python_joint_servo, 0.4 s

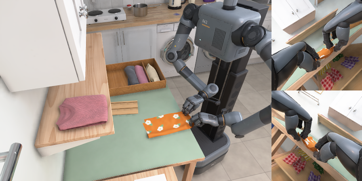R joints 26 9 -108 81 -49 -98 119, 335 110 830, 64 3 -77, 77 1 64, 0, tips 18 42 121, 25 58 124, 6 58 124, -14 43 56. L joints 31 75 -104 99 -103 -56 165, 360 194 832, 52 -39 -76, -63 43 -65, 0, tips 17 -41 122, 24 -57 124, 6 -56 123, -14 -43 56. Torso joints 748. Base. Camera 956 689 1699, -34 -69 -64, -88 47 -5
right.servo_j([0.455, 0.153, -1.880, 1.415, -0.858, -1.707, 2.070])
right.gripper.move(0.000)
right.move_thumb(0.018, 0.042, 0.121)
right.move_index(0.025, 0.058, 0.124)
right.move_middle(0.006, 0.058, 0.124)
right.move_ring(-0.014, 0.043, 0.056)
left.servo_j([0.542, 1.309, -1.811, 1.736, -1.800, -0.979, 2.885])
left.gripper.move(0.000)
left.move_thumb(0.017, -0.041, 0.122)
left.move_index(0.024, -0.057, 0.124)
left.move_middle(0.006, -0.056, 0.123)
left.move_ring(-0.014, -0.043, 0.056)
torso.move(0.748)
base.move(0.000, 0.000, 0.000)

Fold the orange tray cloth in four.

right.servo_j([0.445, 0.176, -1.845, 1.484, -0.865, -1.703, 2.010])
right.move_thumb(0.019, 0.050, 0.118)
right.move_index(0.025, 0.053, 0.122)
right.move_middle(0.006, 0.054, 0.121)
right.move_ring(-0.013, 0.043, 0.057)
left.servo_j([0.565, 1.366, -1.813, 1.808, -1.781, -0.923, 2.877])
left.move_thumb(0.018, -0.051, 0.118)
left.move_index(0.024, -0.051, 0.122)
left.move_middle(0.006, -0.052, 0.122)
left.move_ring(-0.013, -0.043, 0.056)
